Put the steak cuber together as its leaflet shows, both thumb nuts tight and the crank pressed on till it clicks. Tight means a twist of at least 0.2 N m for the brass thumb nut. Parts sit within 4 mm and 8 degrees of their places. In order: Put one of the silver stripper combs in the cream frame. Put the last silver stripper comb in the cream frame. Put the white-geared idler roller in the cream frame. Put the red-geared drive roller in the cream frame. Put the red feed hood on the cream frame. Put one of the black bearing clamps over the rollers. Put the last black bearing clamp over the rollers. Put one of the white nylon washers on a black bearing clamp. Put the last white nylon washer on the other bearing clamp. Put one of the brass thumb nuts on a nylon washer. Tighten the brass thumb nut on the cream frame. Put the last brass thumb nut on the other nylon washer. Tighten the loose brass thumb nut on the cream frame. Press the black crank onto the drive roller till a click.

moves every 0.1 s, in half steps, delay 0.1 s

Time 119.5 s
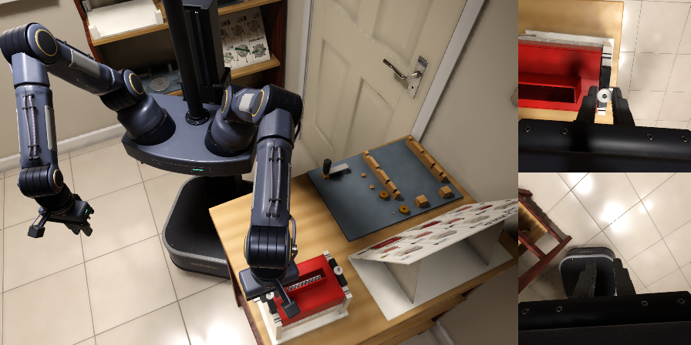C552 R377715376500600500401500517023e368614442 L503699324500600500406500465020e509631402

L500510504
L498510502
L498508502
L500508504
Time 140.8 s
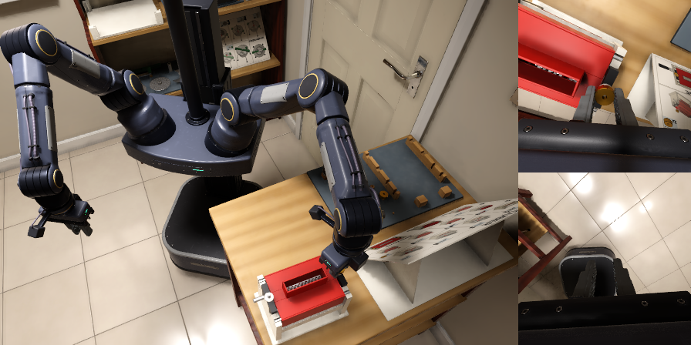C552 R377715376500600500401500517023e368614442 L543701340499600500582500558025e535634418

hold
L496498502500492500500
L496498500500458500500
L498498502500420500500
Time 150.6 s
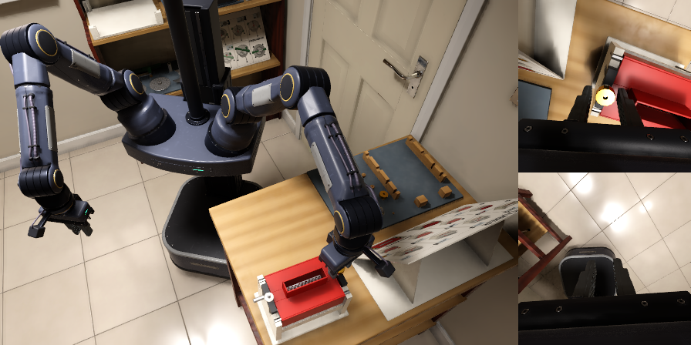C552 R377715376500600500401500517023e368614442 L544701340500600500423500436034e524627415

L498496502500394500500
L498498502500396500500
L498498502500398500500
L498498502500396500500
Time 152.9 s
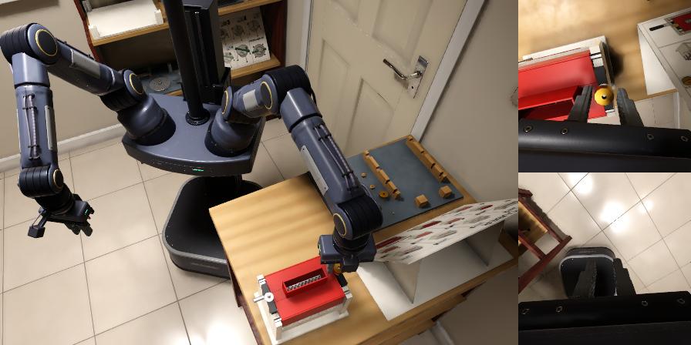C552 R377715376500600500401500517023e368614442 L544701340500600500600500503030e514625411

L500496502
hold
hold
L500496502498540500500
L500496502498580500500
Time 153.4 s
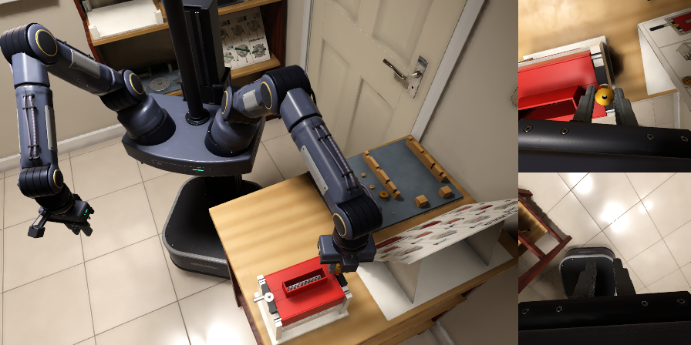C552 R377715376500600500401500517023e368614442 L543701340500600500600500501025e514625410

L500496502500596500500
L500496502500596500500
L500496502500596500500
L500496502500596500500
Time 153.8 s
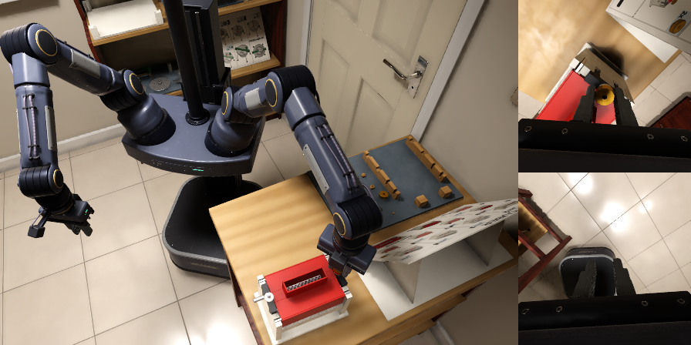C552 R377715376500600500401500517023e368614442 L543701340500600500576500436025e516625412

L500496502500598500500
L500496502500596500500
L500496502500598500500
L500496502500598500500e521508506
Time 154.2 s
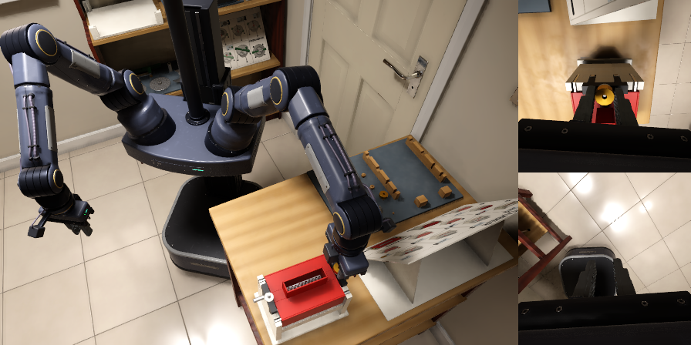C552 R377715376500600500401500517023e368614442 L543701340500600501516501401025e519626413

L500496502500598500500
L500496502500598500500
L500496502500596500500
L500496502498596500500
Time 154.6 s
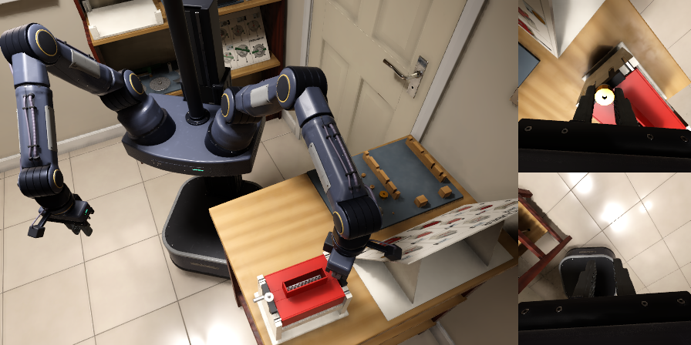C552 R377715376500600500401500517023e368614442 L543701340500600501446501416025e523627414

L500496502498594500500
L500496502500592500500
L500496502500574500500
L500496502500552500500
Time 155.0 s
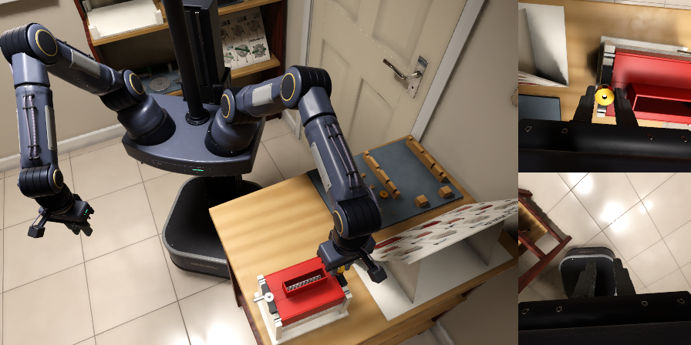C552 R377715376500600500401500517023e368614442 L543701340500600500405500469025e525628415

L500496502500544500500
L500496502500542500500
L500496502500540500500
L500496502500540500500
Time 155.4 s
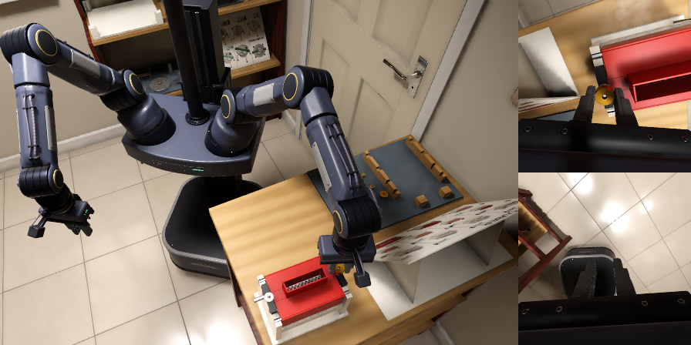C552 R377715376500600500401500517023e368614442 L543701340500600500400500501025e526628415

L500496502498542500500
L500496502498538500500
L500496502500530500500
L500496502500520500500
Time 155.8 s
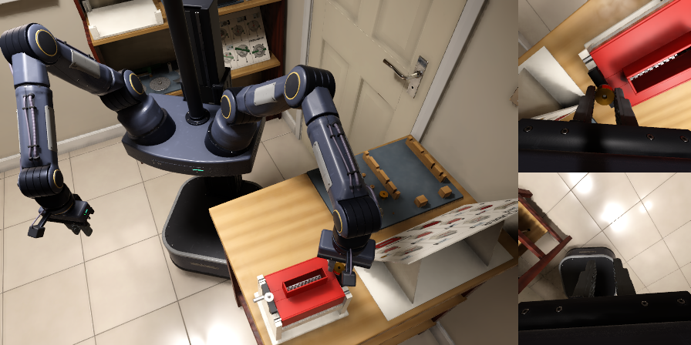C552 R377715376500600500401500517023e368614442 L543701340500600500404500529025e527628416

L500496502500514500500
L500496502500514500500
L500496502500514500500
L500496502500514500500
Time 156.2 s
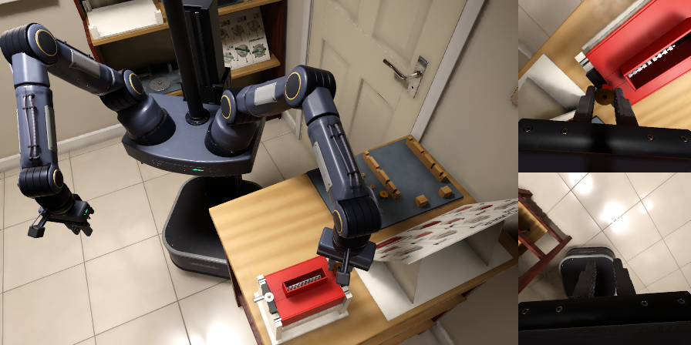C552 R377715376500600500401500517023e368614442 L543701340500600500408500539025e528629416

L498498502500496500500
L498498502500492500500
hold
hold
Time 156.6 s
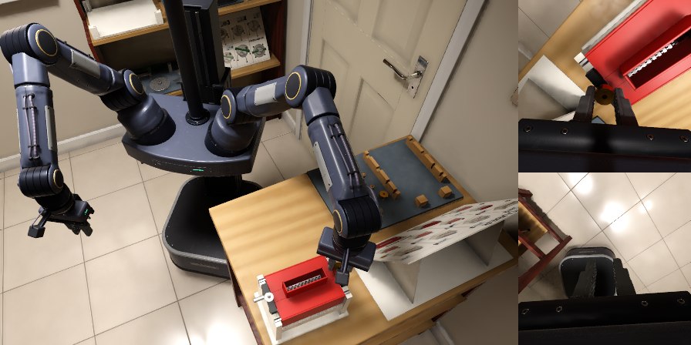C552 R377715376500600500401500517023e368614442 L543701340500600500408500540025e528629416

hold
L498498502500512500500
L498498502500524500500
L498498502500520500500
hold
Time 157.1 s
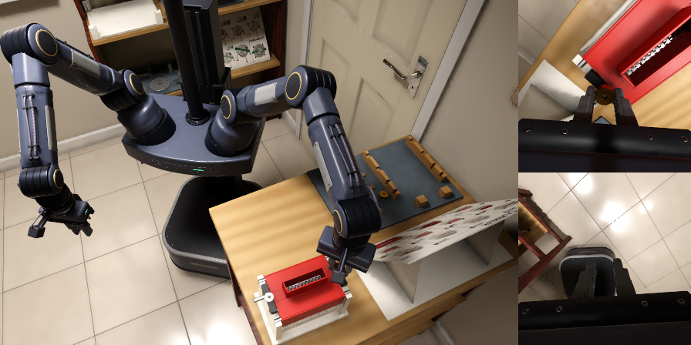C552 R377715376500600500401500517023e368614442 L543701340500600500412500548025e528629416

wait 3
L500498502500502500510
L498498502500502500509
hold
hold
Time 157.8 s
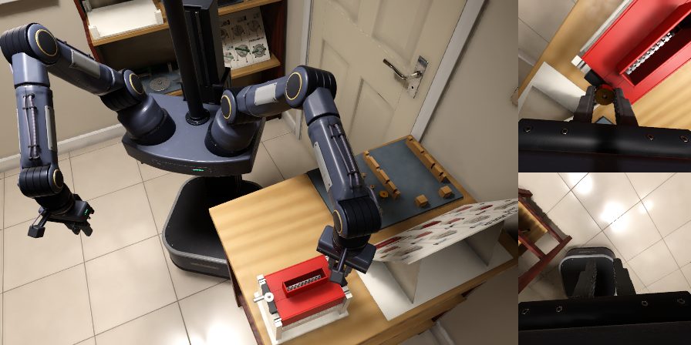C552 R377715376500600500401500517023e368614442 L543701340500600500413500550025e528629416

hold
hold
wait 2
L500466504
L503440506500498500508
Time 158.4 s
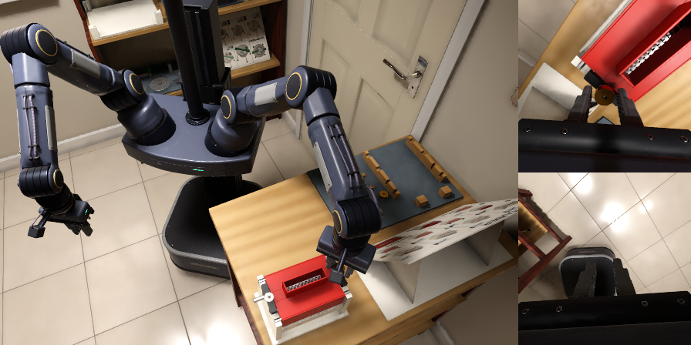C552 R377715376500600500401500517023e368614442 L543701340500600500414500550034e528629416

L513446525498484500500
L525474544500470500500
L534498555500464500500
L536514555500462500500
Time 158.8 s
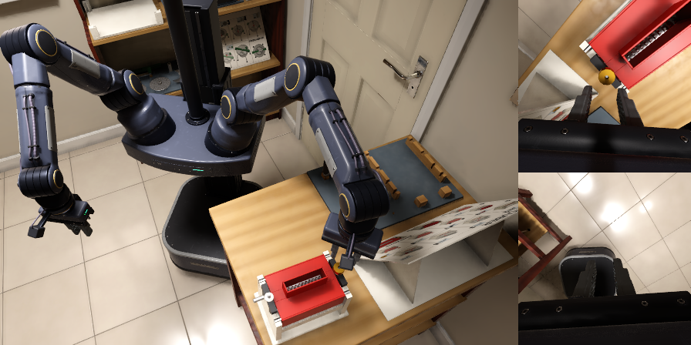C552 R377715376500600500401500517023e368614442 L546692344500600500408500540035e528625420

L536522557500460500500
L532524553500460500500
L531524551500462500500
L531524549500462500500
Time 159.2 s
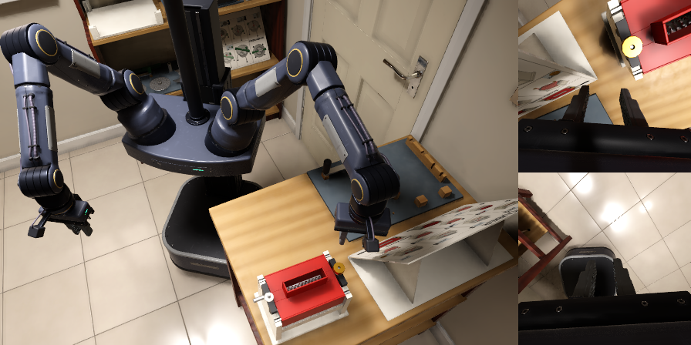C552 R377715376500600500401500517023e368614442 L554696355500600500401500512042e529620428

L531522549500462500500
L529522549500462500500
L529522549500460500500
L527522547500462500500
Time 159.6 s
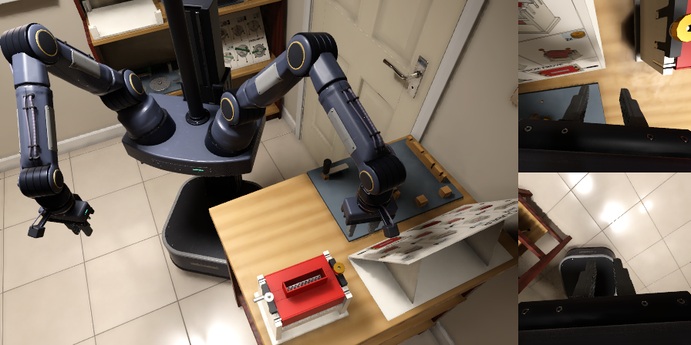C552 R377715376500600500401500517023e368614442 L561702366500600500401500483042e529618433

L529522547500462500500
L529522547500460500500
L529522545500460500500
L529522547500462500500
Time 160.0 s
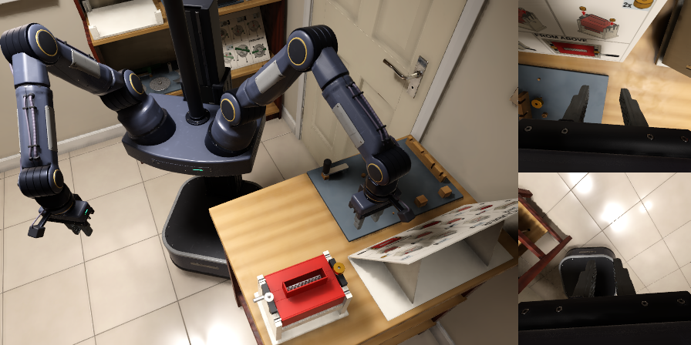C552 R377715376500600500401500517023e368614441 L567707375500600500410500456042e530616436

L527522547500462500500
L529522547500462498500
L529522547500462500500
L529522547500462500500
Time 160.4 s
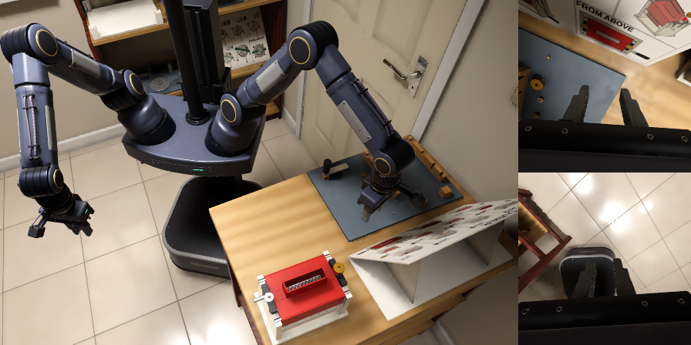C552 R377715376500600500401500517023e368614441 L574713385500600500427500432042e530616438

L529524549500460500500
L529522549500462500500
L531524549500460500500
L531524549500462500500
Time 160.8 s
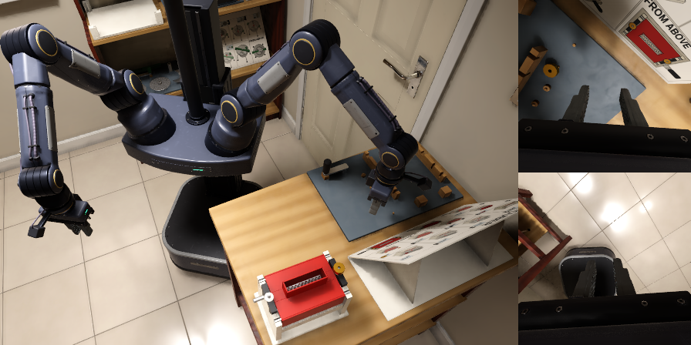C552 R377715376500600500401500517023e368614441 L581718395500600500450500414042e532617440

L534526553500462500500e517510508
L534526553500462500500
L534526553500462498500
L532524553500464498500
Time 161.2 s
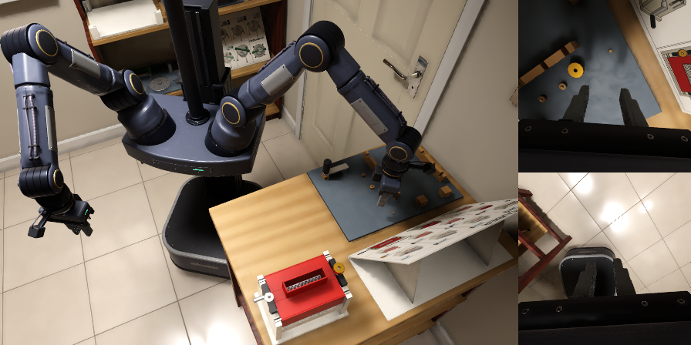C552 R377715376500600500401500517023e368614441 L587723404500600500473500404042e535619441

L527520544500472500500
L520514534500478500500
L510506519
L503500508500496500500
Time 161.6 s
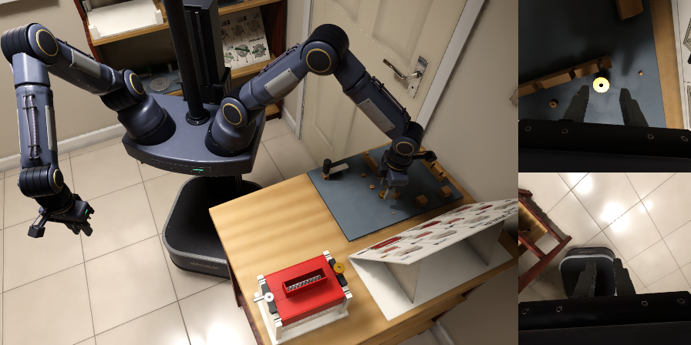C552 R377715376500600500401500517023e368614441 L594729414500600500498500400042e538621441

hold
L498498502
L498502502
L498514502
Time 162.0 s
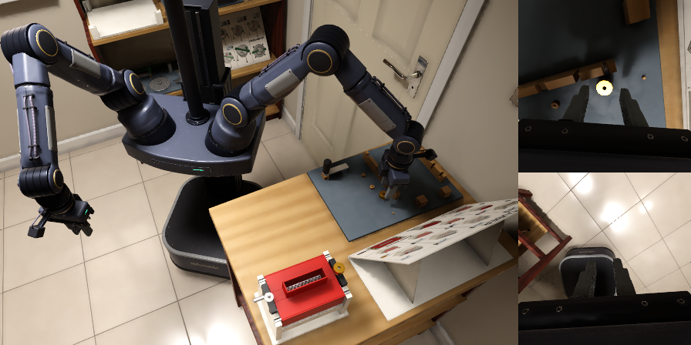C552 R377715376500600500401500517023e368614441 L594729415500600500500500400042e539621441

L498528502
L498534502
L498530502
L498516502
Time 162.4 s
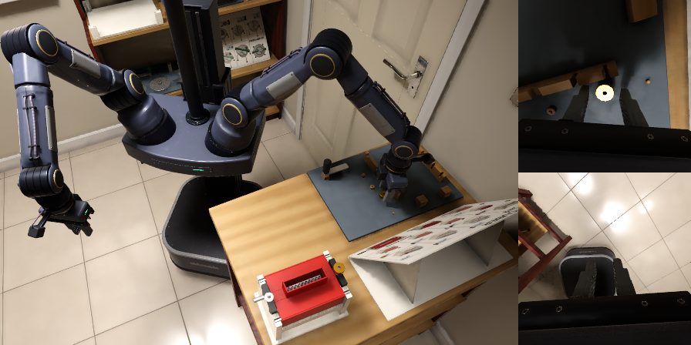C552 R377715376500600500401500517023e368614441 L594734415500600500500500400042e541624439

hold
hold
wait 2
L500498500500500498460
L500498502500500500460
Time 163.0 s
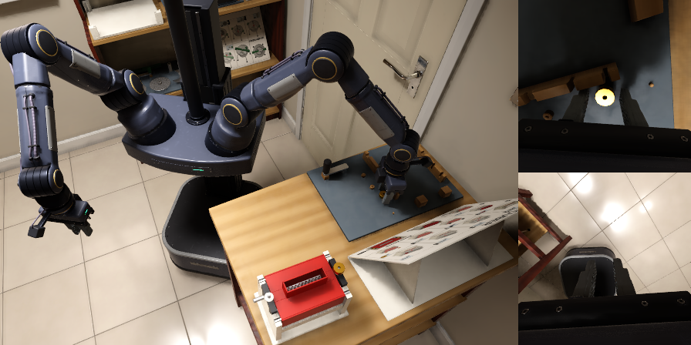C552 R377715376500600500401500517023e368614441 L594737415500600500500500400042e541625439

L498498502500500500460
L498498502500500500460
hold
hold
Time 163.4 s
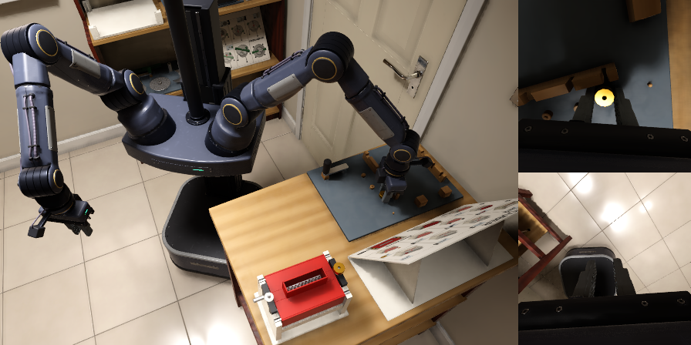C552 R377715376500600500401500517023e368614441 L594736415500600500500500400025e541625439

hold
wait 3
L498468502
L494438499
L476418480500502500500
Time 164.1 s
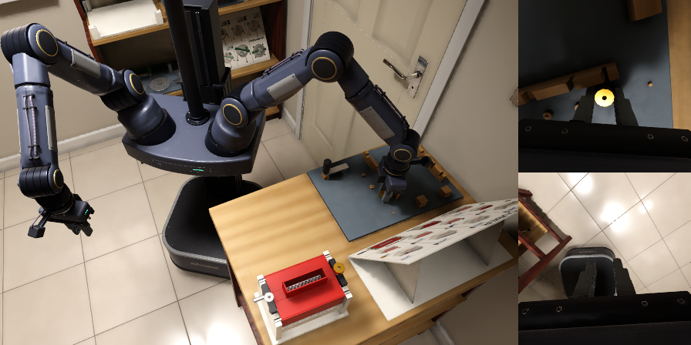C552 R377715376500600500401500517023e368614441 L594735415500600500500500400025e541624439

L458418460500502500500
L442428442500504500500
L433440434500504500500
L428450429500504500500
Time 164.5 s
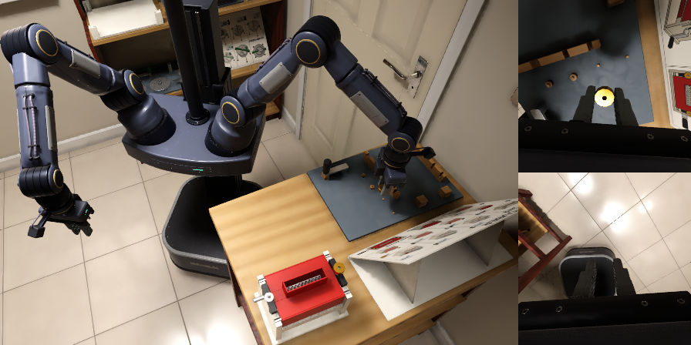C552 R377715376500600500401500517023e368614441 L587718407501600500498500400025e531615442

L426458429500504500500
L424460425498504502500
L424462425498504502500
L426462425500504500500
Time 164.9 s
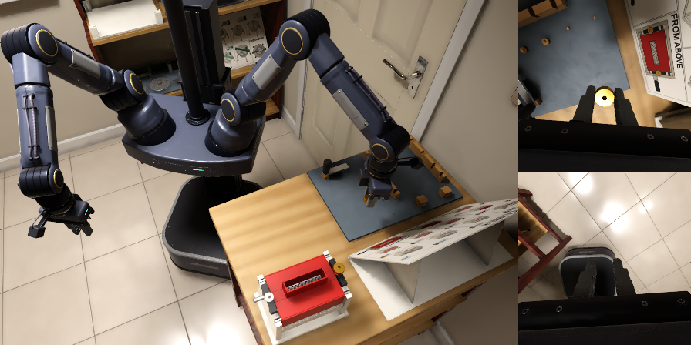C552 R377715376500600500401500517023e368614441 L571709391500600500495500400025e525612442

L424462425500504500500
L424462427500504500500
L426462427500504500500
L424462425500504500500e497508470
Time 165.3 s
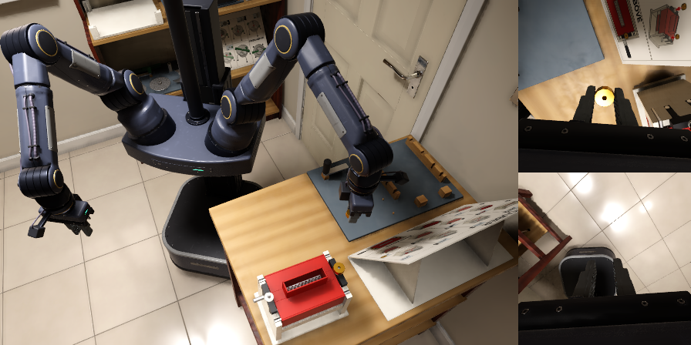C552 R377715376500600500401500517023e368614442 L555701375500600500493500400025e522611439

L424462425498504500500e497512466
L424462427498504500500
L424462427500506500500
L424462425
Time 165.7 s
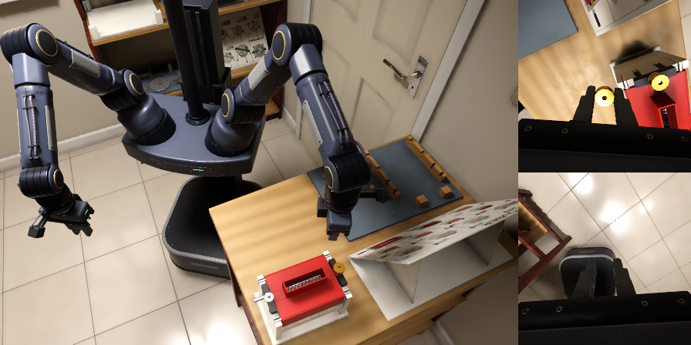C552 R377715376500600500401500517023e368614442 L539693359501600500490500401025e520613432

L424464425500504500500
L426464427498504500500
L424466425498504502500
L422474424498506502500
